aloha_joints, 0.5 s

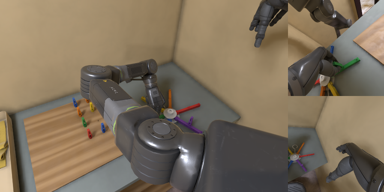R joints 126 9 -82 84 -92 98 -106, 435 45 505, -1 0 -100, 100 0 -1, 96, tips 15 -12 123, 21 106 124, 4 106 125, -13 107 122, -28 104 102. L joints 74 55 -93 76 118 -90 -119, 391 333 70, -2 1 -100, 72 69 -1, 1, tips 15 -34 124, 16 -56 125, 6 -45 63, -10 -43 56, -22 -42 51. Torso joints 387. Base. Camera -176 200 741, 69 21 -69, 33 -94 4
[1.291, 0.963, -1.627, 1.330, 2.059, -1.570, -2.079, 0.01, 0.015, -0.034, 0.124, 0.016, -0.056, 0.125, 0.006, -0.045, 0.063, -0.010, -0.043, 0.056, -0.022, -0.042, 0.051, 2.198, 0.160, -1.437, 1.464, -1.600, 1.702, -1.841, 1.00, 0.015, -0.012, 0.123, 0.021, 0.106, 0.124, 0.004, 0.106, 0.125, -0.013, 0.107, 0.122, -0.028, 0.104, 0.102, 0.387, 0.000, 0.000, 0.000]

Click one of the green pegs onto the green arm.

[1.269, 0.952, -1.630, 1.312, 2.046, -1.554, -2.091, 0.00, 0.016, -0.045, 0.121, 0.018, -0.046, 0.122, 0.006, -0.045, 0.063, -0.011, -0.042, 0.057, -0.022, -0.042, 0.051, 2.198, 0.159, -1.437, 1.462, -1.600, 1.702, -1.842, 1.00, 0.015, -0.012, 0.123, 0.021, 0.106, 0.124, 0.004, 0.106, 0.125, -0.013, 0.107, 0.122, -0.028, 0.104, 0.102, 0.387, 0.000, 0.000, 0.000]
